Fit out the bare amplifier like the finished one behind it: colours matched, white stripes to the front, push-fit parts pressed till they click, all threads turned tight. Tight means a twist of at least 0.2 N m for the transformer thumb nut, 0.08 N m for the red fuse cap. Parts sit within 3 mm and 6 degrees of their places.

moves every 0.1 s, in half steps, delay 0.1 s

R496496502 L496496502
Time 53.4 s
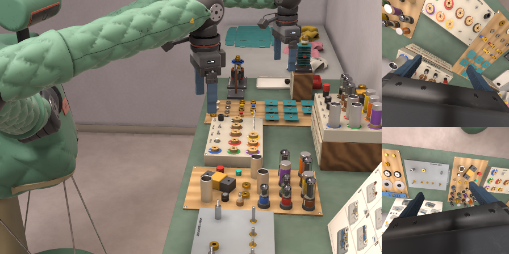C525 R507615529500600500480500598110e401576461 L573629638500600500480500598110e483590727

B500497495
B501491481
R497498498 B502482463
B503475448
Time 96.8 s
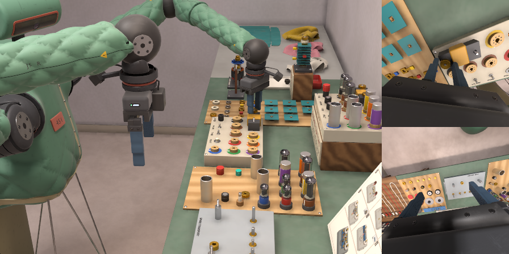C525 R476615471500600500508500600110e355577435 L554681666500600500447500415033e476601764

L499498502500390500500
L497498500500388500500e506478482
L499498502500390500500
L498496503500390500500
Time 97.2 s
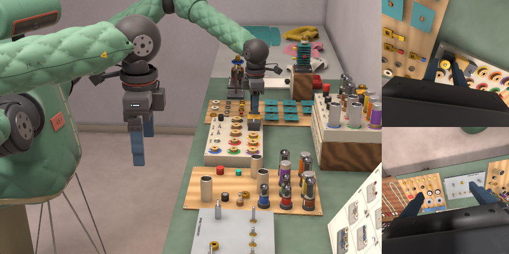C525 R476615471500600500508500600110e355577435 L554681666500600500523500403033e475597762

L498496503500390500500e504476483
L498498503500388500500
L499498502500388500500
L499498502500390500500e506480482
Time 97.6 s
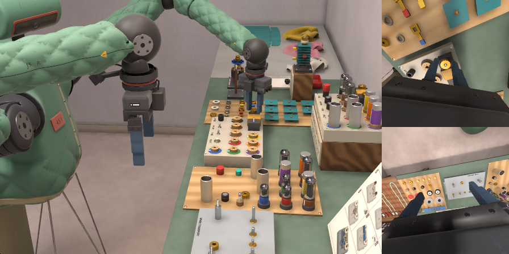C525 R475615471500600500508500600110e355577435 L554681666500600500585500448033e475592760

L499498502500390500500
L499496502500412500500
L497496500500454500500
hold
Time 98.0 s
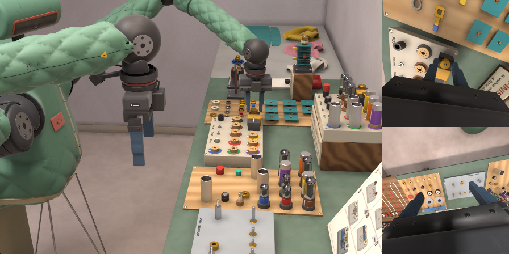C525 R475615471500600500508500600110e355577435 L554681666500600500600500504033e474588758

hold
L498498503
hold
hold
L498498503
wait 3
L498498503500500500467
hold
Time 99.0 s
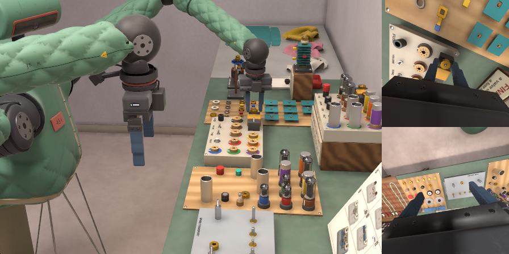C525 R476615471500600500508500600110e355577435 L553681666500600500600500504033e474588758

hold
hold
L497498500500524500500
L497498500500566500500e511516498
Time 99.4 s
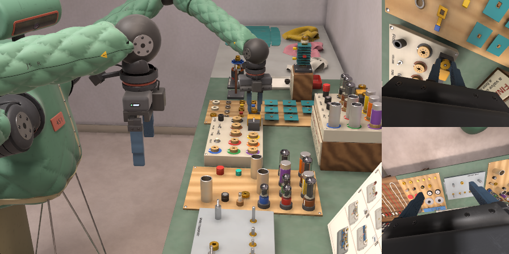C525 R476615471500600500508500600110e355577435 L554681667500600500600500503023e474589759

L497498500500598500500
L496498502500610500500e509526504
L496498502500612500500
L496498502500612500500
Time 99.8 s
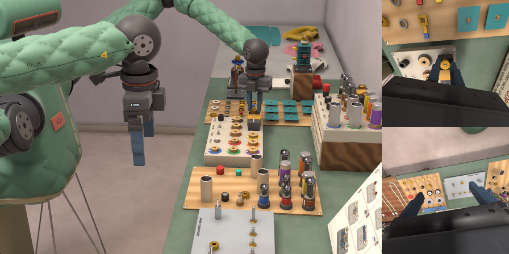C525 R476615471500600500508500600110e355577435 L554681667500600500580500441023e475593761

L496498502499612502500e512528504
L494498501499612502500
L494498501500610500500e510522500
L496498502500614500500
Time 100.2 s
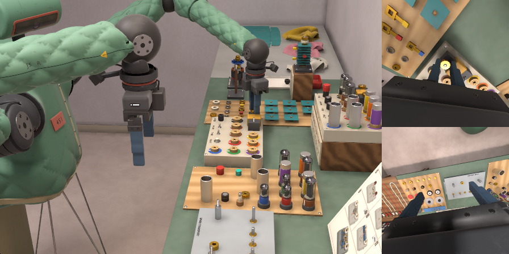C525 R476615471500600500508500600110e355577435 L554681666500600500515500401023e475598763

L498498503500612500500
L498498503500610500500e510522500
L498498503500612500500
L498496503500612500500e510516497
